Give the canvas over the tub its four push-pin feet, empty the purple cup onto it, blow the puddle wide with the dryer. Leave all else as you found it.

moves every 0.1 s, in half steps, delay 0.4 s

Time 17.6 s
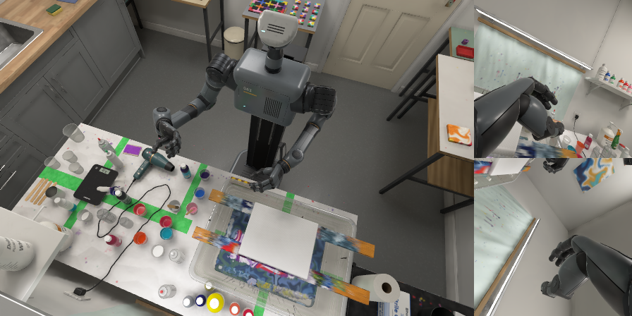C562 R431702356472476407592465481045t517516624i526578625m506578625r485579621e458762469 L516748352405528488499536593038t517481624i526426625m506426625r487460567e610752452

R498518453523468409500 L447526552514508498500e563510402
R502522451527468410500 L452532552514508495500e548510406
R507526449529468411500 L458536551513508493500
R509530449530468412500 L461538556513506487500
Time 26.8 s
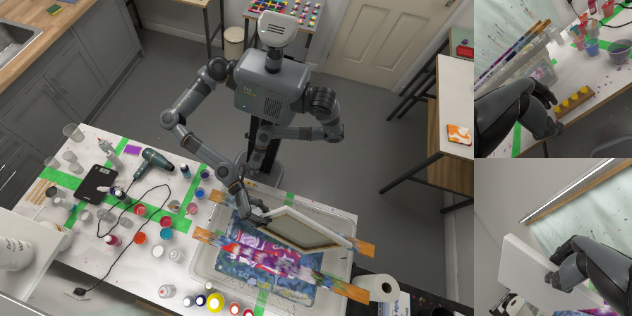C562 R528720303587539469477476406009t517533623i525559625m506559624r486558621e433720406 L523811394499600500530500595038t517480624i526426625m506426625r487460567e621757421

R514518495458470531500
R514528495459468529500
R514530495461466530500e532504479
R514522495461464530500
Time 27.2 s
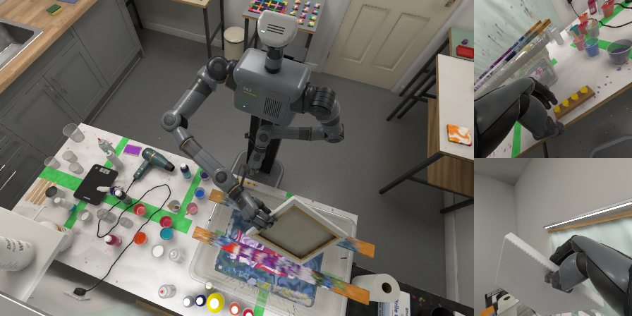C562 R531718302581550471506443418009t517533623i525560625m506559625r486558621e435720403 L523811394499600500530500595038t517480624i526426625m506426625r487460567e621757421

R514508495461462530500
R515490497464462530500
R512480497470468525500
R506486499485482513500
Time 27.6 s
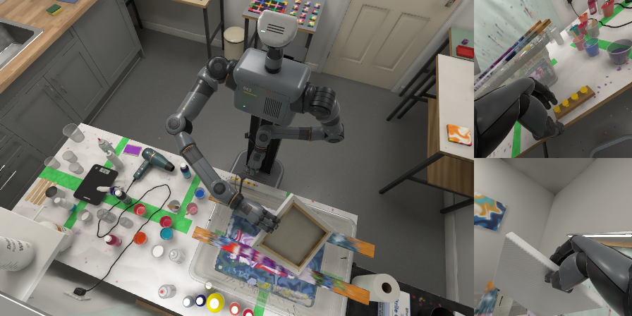C562 R534725300574562474540428444009t517534623i525560625m506559625r486558621e440720399 L523811394499600500530500595038t517480624i526426625m506426625r487460567e621757421

hold
hold
hold
R499498502
